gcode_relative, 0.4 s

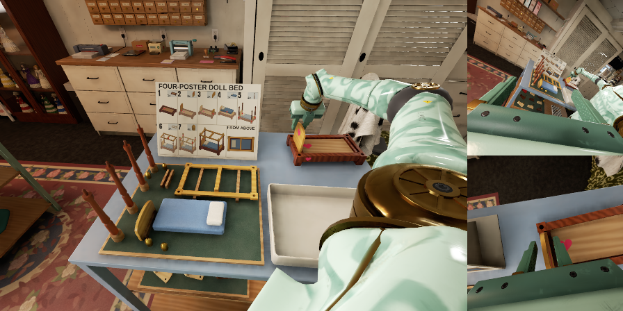R 394 -752 122, 23 -25 -94, -74 -68 0, 32. L 353 405 369, 49 -86 -14, -78 -51 36, 110. Base. Head -48 40. Camera 131 -63 543, 51 -57 -64, -74 -67 0

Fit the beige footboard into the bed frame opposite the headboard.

T1 G91 G1 X3.2 Y5.9 Z29.5
